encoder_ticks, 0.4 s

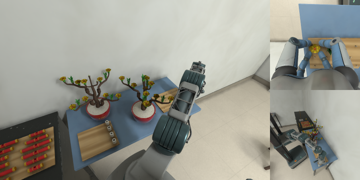R joints 85 -9 67 48 0 65 -103, 209 -678 41, 0 0 -100, 89 46 0, 39, tips 0 -29 158, 30 0 158, 0 29 158, -29 0 158. Torso joints 592. Base. Head -45 44. Camera -2 104 788, 51 -51 -69, -71 -71 0
3012,1940,2814,2592,2050,2790,877,39,0,-29,158,30,0,158,0,29,158,-29,0,158,592,0,0,2048,1535,2548

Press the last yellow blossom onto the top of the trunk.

3012,1941,2816,2589,2050,2789,877,30,0,-24,158,24,0,158,0,24,158,-24,0,158,592,0,0,2048,1535,2548
